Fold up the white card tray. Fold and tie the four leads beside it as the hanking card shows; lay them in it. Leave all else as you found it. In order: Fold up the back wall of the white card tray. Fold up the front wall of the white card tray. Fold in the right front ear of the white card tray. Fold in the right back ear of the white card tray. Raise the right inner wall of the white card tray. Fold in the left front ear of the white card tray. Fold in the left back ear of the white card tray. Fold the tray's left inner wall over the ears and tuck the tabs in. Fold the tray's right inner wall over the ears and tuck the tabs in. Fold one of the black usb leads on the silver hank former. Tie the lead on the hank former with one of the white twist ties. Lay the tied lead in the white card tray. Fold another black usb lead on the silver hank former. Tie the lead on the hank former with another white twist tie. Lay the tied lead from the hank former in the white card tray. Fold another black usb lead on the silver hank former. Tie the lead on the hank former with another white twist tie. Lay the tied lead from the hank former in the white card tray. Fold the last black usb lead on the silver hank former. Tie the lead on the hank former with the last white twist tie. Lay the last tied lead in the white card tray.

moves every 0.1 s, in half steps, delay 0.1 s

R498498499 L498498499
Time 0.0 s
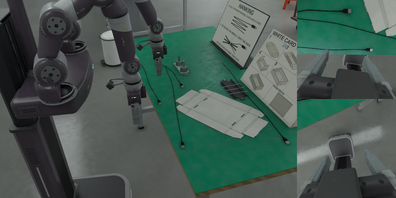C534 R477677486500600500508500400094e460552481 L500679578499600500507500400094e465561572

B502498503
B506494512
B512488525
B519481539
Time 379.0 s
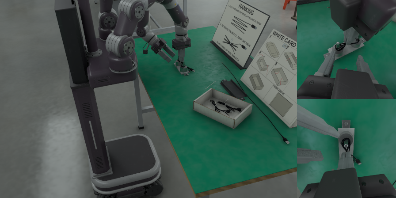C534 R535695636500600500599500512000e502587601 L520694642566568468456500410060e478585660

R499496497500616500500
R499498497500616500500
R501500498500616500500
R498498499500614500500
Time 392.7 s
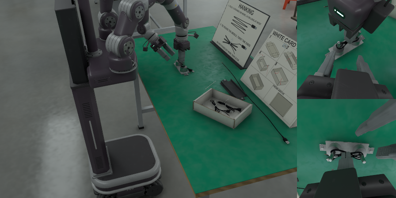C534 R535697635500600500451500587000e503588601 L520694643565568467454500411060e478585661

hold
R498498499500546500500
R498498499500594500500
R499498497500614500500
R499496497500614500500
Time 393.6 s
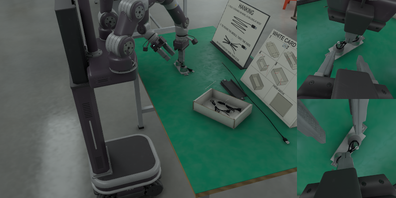C534 R535696635500600500568500574000e502588601 L520694643565568467454500411060e478585661

R499498497500614500500
R498498499498616499500
R498498499500616500500
R498498499500616500500
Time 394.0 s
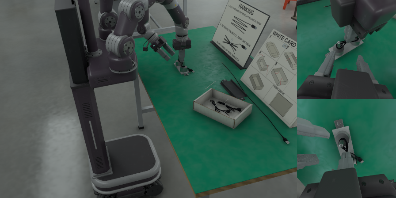C534 R535696635500600500600500499000e502588601 L520694642565568467454500411060e478585661

R499498497500616500500
R498498499500614500500
R498498499500614500500
R499500497500616500500
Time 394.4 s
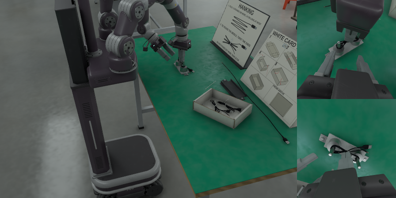C534 R535696635500600500567500426000e502587601 L520694643565568467454500411060e478585661

R499500497500616500500
R499498497500616500500
R498498499500616500500
R498498499500616500500
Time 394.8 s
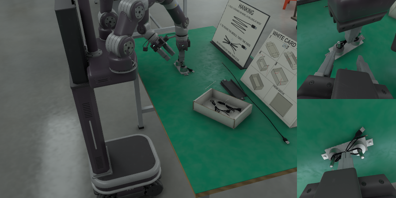C534 R535696635500600500479500402000e502588601 L520694643565568467454500411060e478585661

R499498497500614500500
R499498497500614500500
R499498497500616500500
R499500497500608500500
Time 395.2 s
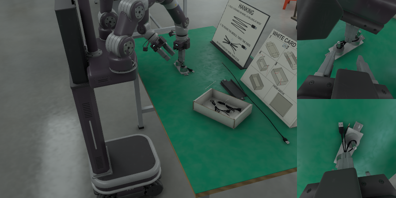C534 R535696635500600500420500441000e502588601 L520694643565568467454500411060e478585661

R499498497500570500500
hold
R498498499
hold
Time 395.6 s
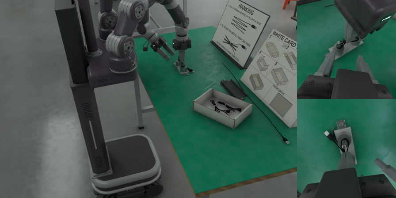C534 R535696635500600500402500478000e502587601 L520694643565568467454500411060e478585661

R499500497500500500517
R499498497
hold
hold
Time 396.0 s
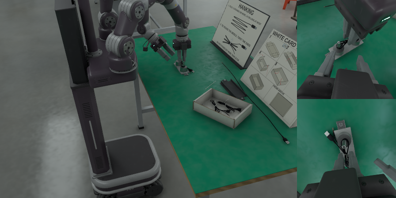C534 R535696635500600500402500478017e503588601 L520694642565568467454500411060e478585661

R498498499500500500517
hold
R498502499
R498518499500496500500
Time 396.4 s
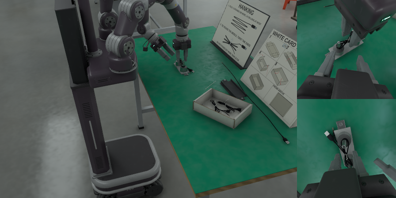C534 R535696635500600500402500478034e503588601 L520694643565568467454500411060e478585661

R498532499500492500500
R498524499
R498508499501498498500
hold
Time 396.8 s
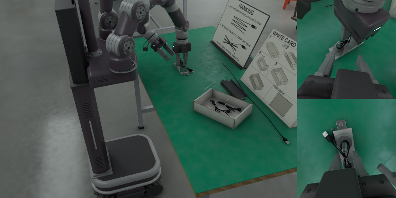C534 R535701635500600500403500475034e504591602 L520694643565568467454500411060e478585661

R498498499500500500483
R501498498500500500500
R501498498
hold
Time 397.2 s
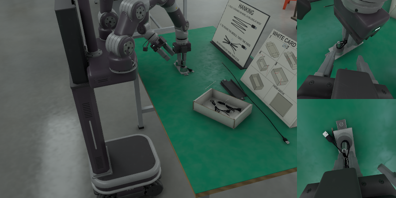C534 R535701635500600500403500475017e504591602 L520694643565568467454500411060e478585661

R498498499500500500491
R498498499500500500491
hold
hold
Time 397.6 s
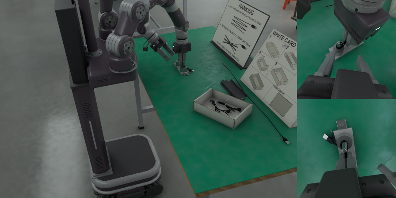C534 R535701635500600500403500475008e504591602 L520694643565568467454500411060e478585661

hold
hold
hold
hold
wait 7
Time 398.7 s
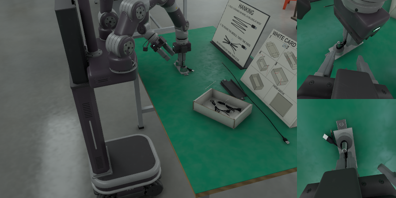C534 R535701635500600500403500475008e504591602 L520694643565568467454500411060e478585661

hold
hold
hold
hold
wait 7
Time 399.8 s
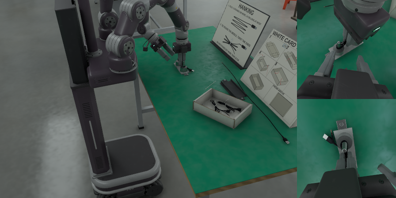C534 R535701635500600500403500475008e504591602 L520694643565568467454500411060e478585661

hold
hold
hold
hold
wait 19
